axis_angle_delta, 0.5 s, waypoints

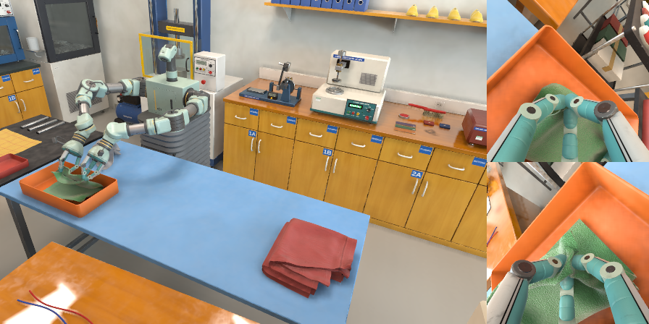R 777 -79 89, 77 8 -63, -59 -26 -76, 5, tips 0 -8 145, 7 8 146, -12 5 143. L 790 88 114, 78 -6 -63, 59 -25 76, 0, tips 0 3 146, 3 -7 147, -13 -3 141. Base. Camera 1616 1232 940, -79 -36 -50, -45 89 5

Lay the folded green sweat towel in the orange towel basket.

right position: 2.4 0.3 -0.7; rotation: 0.02 -1.00 0.00 3.7; gripper: 3.5; thumb: 0.0 3.0 -2.2; index: -3.5 -2.4 -3.7; middle: 3.2 -1.7 -2.7
left position: 3.0 0.5 -2.1; rotation: 0.06 -1.00 -0.02 3.7; gripper: 4.2; thumb: 0.0 -3.1 -2.5; index: -3.7 2.6 -4.3; middle: 3.0 1.3 -2.3
base: 0.0 0.0 0.0
